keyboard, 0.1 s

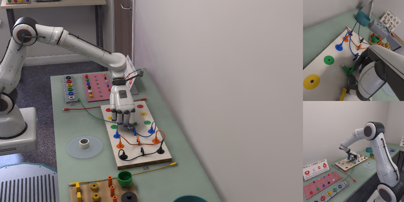R -75 980 1341, 0 100 0, 26 0 -97, 10, tips 24 44 154, 25 89 157, 9 62 104, -14 58 91, -30 55 84. Base. Camera 1002, 2 53 85, 100 -4 0

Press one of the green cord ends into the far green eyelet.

> r5 x1 ring 0 -1 1
